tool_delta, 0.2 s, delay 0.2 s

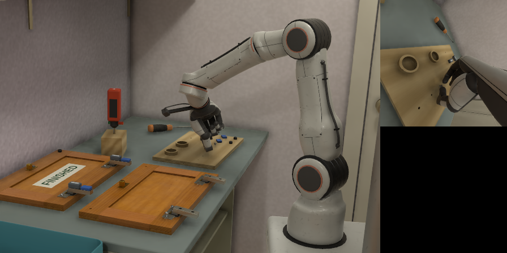R 82 568 1781, 34 94 2, -6 0 100, 3, tips 25 49 155, 26 85 157, 8 61 105, -14 57 93, -30 55 84. Camera 1391, 1 26 96, 100 -3 0

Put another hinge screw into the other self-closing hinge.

R504501503500500500498t500503500i500497500m500500500r500500500l500500500
